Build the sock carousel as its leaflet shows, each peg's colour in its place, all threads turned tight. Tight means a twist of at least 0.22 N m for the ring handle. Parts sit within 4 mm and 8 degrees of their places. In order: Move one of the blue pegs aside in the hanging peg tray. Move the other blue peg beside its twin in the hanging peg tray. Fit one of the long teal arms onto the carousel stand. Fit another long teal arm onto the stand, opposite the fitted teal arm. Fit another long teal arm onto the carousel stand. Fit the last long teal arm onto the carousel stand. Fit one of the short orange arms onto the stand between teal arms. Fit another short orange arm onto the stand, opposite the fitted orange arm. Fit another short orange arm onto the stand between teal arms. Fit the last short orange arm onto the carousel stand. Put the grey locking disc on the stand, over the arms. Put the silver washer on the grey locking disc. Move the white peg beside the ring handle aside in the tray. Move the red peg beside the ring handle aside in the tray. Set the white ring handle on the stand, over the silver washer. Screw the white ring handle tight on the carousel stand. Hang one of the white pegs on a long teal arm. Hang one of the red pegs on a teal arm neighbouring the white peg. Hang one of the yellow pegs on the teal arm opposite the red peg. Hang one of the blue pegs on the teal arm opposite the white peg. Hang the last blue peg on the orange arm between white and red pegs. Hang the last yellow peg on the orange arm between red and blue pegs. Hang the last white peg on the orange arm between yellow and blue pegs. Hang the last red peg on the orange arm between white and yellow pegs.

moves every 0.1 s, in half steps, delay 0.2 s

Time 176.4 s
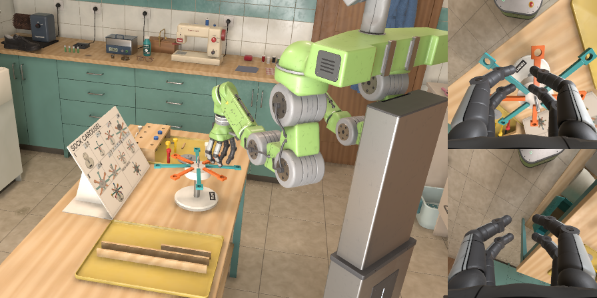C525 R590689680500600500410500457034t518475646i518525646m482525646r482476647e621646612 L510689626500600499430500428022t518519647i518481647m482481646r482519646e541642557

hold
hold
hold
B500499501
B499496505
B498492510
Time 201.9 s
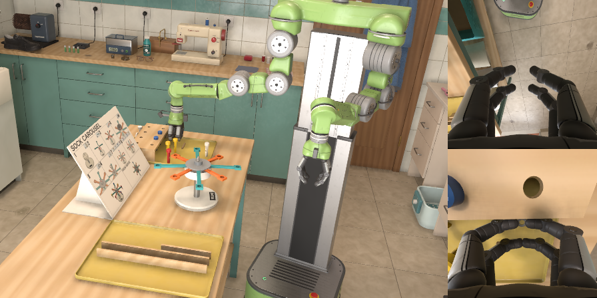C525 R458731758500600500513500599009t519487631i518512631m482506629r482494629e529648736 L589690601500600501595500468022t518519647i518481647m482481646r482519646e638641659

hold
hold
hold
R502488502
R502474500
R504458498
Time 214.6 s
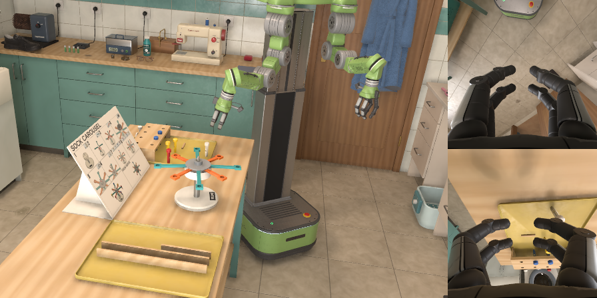C525 R506707749476597504483500401035t519475630i518525631m482525630r482475631e561661810 L683689772500600500585500553022t518519647i518481647m482481646r482519646e669641846

hold
hold
hold
hold
hold
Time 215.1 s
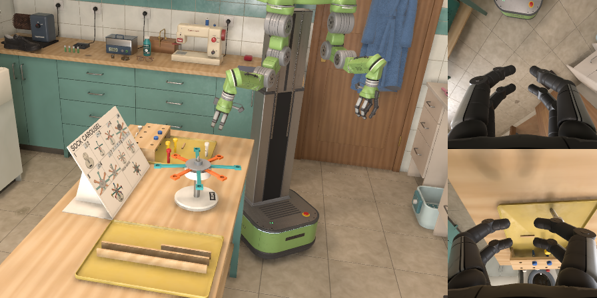C525 R506707748476597504483500401035t519475630i518525631m482525630r482475631e561661810 L684690772500600501584500554022t518519647i518481647m482481646r482519646e669641846

B497497500
B492490500
B486482501
B481474501
B475467501
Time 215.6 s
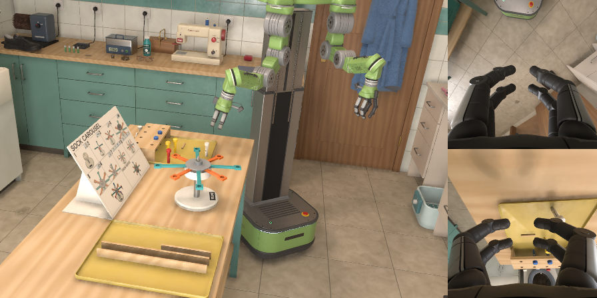C525 R504706749476597504483500401035t519475630i518525631m482525630r482475631e556661812 L682690773499600501584500554022t518519647i518481647m482481646r482519646e664641848

B470460501
B466455502
B462451502
B459448502
B458445502
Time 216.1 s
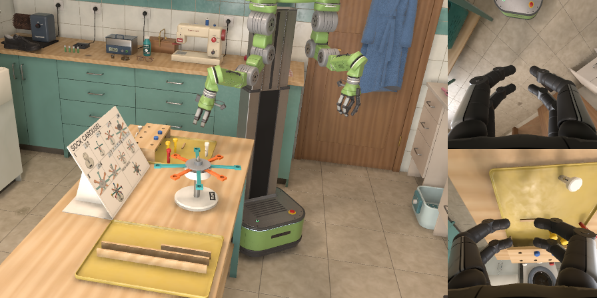C525 R479707754476597504484500401035t519475630i518525631m482525630r482475631e530661816 L657689778500600501584500554022t518519647i518481647m482481646r482519646e638641853

B458444502
B457444502
B458445502
B459447502
B462450502
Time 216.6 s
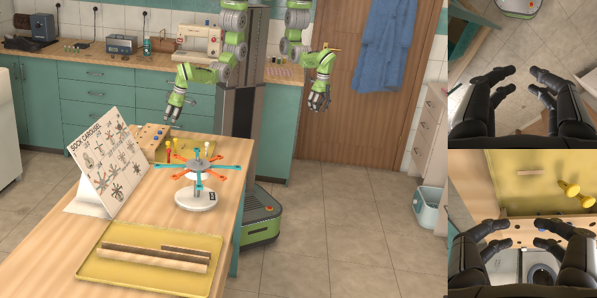C525 R444707759476597504485500401035t519475630i518525631m482525630r482475631e494661822 L621690785500600501584500555022t518519647i518481647m482481646r482519646e601641860

B465455502
B470460502
B475467501
B480473501
B486482500
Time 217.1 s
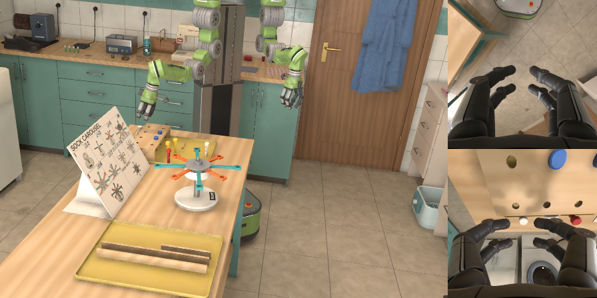C525 R414707764476597504485500401035t519475630i518525631m482525630r482475631e466661827 L591689791500600501583500555022t518519647i518481647m482481646r482519646e573641865

B492489500
hold
hold
hold
hold
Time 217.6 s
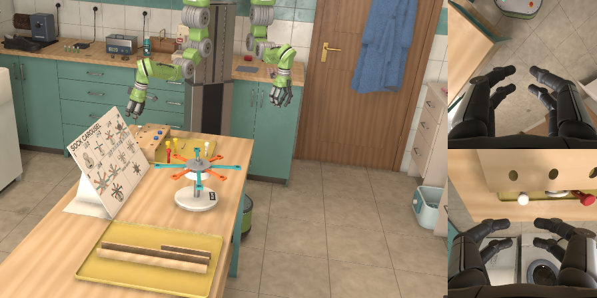C525 R406707765476597504485500401035t519475630i518525631m482525630r482475631e460661828 L583689792500600501583500555022t518519647i518481647m482481646r482519646e567641866

R496500502
hold
hold
hold
hold
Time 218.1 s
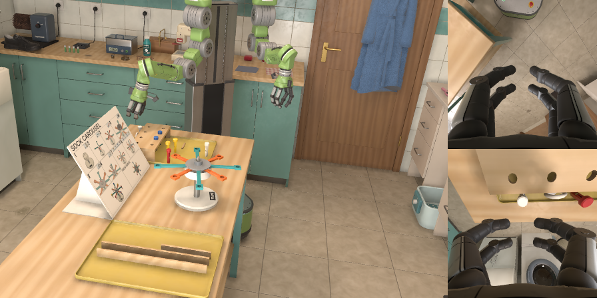C525 R406707765476597504485500401035t519475630i518525631m482525630r482475631e460661828 L583689792500600501583500555022t518519647i518481647m482481646r482519646e567641866

R506504502e502490502
R506512500e504494502
R508524500
R510534500 L498500504
R510536498
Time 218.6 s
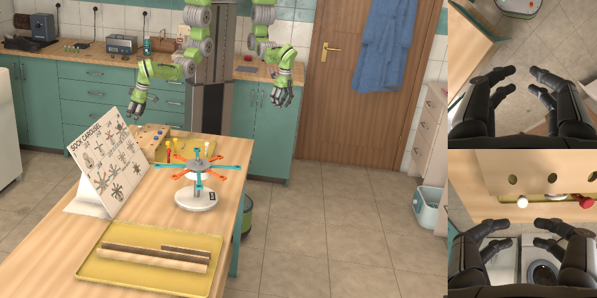C525 R407709764476597504485500401035t519475630i518525631m482525630r482475631e460661828 L584690792500600501583500555022t518519647i518481647m482481646r482519646e567641866

R508536498
R506532500498498500500
R504528502
R502520504
R502512504
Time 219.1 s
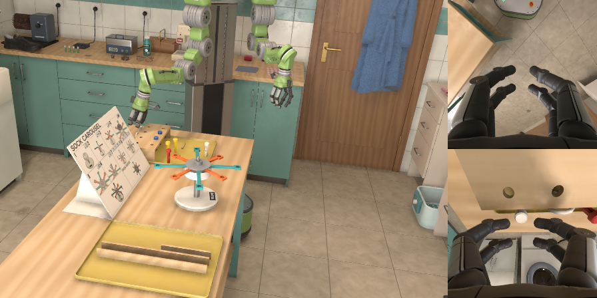C525 R409719764476597503486500401035t519475630i518525631m482525630r482475631e461664829 L583690792500600501583500555022t518519647i518481647m482481646r482519646e567641866

hold
R500500502
R500498502
hold
hold
hold
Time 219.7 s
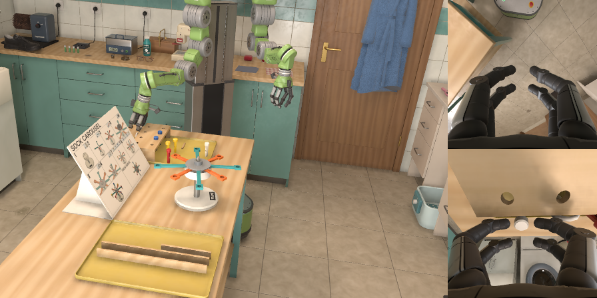C525 R409721764476597503486500401035t519475630i518525631m482525630r482475631e461664829 L583690792500600501583500555022t518519647i518481647m482481646r482519646e567641866

Rt500506500i500494500m500495500r500506500
Rt500511500i500489500m500489500r500511500
Rt500501500i500498499m500497499r500502499
Rt500502498i500494497m500494497r500505497
Rt500496500i500499500m500497500r500504500
Rt500499500i500497500m500497500r500503500
Rt500503499i500493498m500493498r500507498
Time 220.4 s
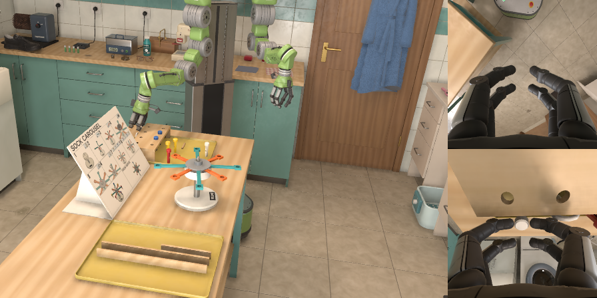C525 R409721764476597503486500401021t519480629i518518629m482518629r482482629e461664829 L583690792500600501583500555022t518519647i518481647m482481646r482519646e567641866

Rt500505501i500497501m500498501r500501501
Rt500503501i500501501
Rt500502499i500497499m500499500r500501500
Rt500504497i500491495m500494496r500507496
Rt500507496i500487493m500490494r500511494
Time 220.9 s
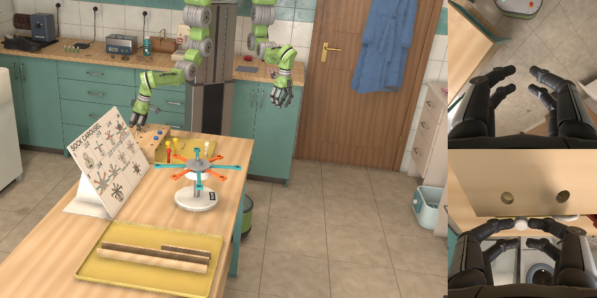C525 R409721764476597503486500401019t519482631i518517631m482514630r482486630e461664829 L583689792500600501583500555022t518519647i518481647m482481646r482519646e567641866

R500492502
R500482502t500509497i500487494m500493498r500507498
R500466502
R502450504m500495499r500504499
R502438504t500506497i500489495m500498499r500502499
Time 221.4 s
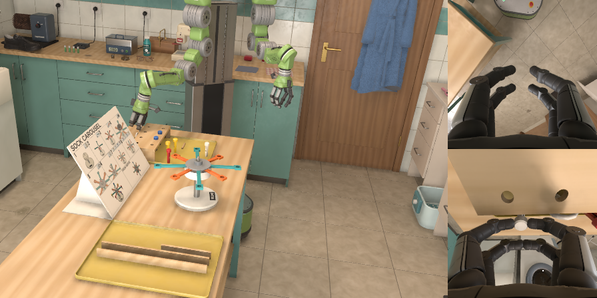C525 R409719764476597503486500401016t519483630i518515630m482507627r482494627e461663829 L583690792500600501583500555022t518519647i518481647m482481646r482519646e567641866

R500434502t500505498i500492496m500500501r500499500
R500442502t500503499i500493497m500502501r500498501
R500458502i500494498m500503502r500497502
R500476502t500502499i500495498m500503501r500497501
R500490502i500496498m500503501r500497501
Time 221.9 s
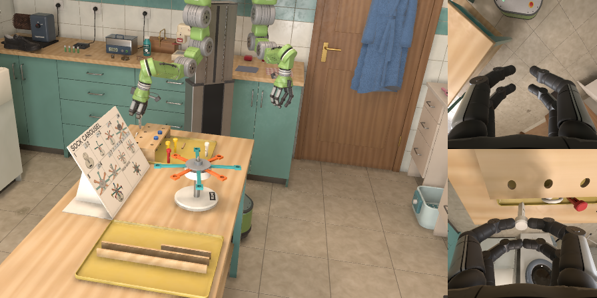C525 R409704764476597503486499401016t519483631i518515631m482508628r482493628e461658828 L583689792500600501583500555022t518519647i518481647m482481646r482519646e567641866

hold
Rt500502499i500497499m500502501
R502498504r500499501
R506496504500504500500r500499501
R512492504500510500500i500496498
